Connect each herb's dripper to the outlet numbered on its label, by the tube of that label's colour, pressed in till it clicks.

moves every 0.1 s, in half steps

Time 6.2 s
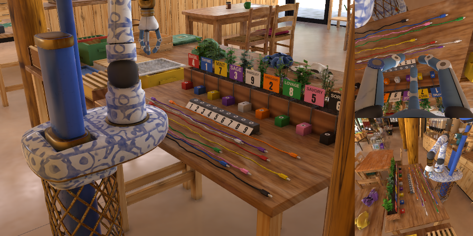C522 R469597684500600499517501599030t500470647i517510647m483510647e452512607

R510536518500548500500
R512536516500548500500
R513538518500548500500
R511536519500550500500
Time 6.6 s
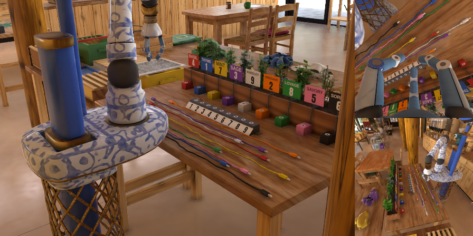C522 R471605688499600498550502586030t500470647i517510647m483510647e452514614

R511536519500550500500
R510536518500548500500
R513536518500548500500e489516530
R511536519500548500500
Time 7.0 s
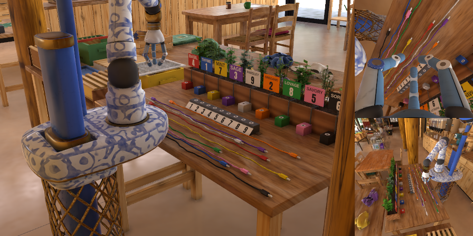C522 R474612692499600498578502563030t500470647i517510647m483510647e450518621

R511536519502548499500
R513538518502550499500
R512536516501550502500
R511536519501548502500
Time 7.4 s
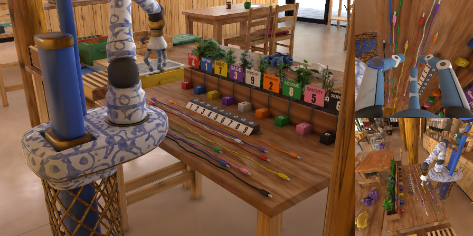C522 R476620696498600499595503530030t500470647i517510647m483510647e449522628

R513536518500548500500
R512538516500548500500
R512538516500550500500
R511536519500550500500
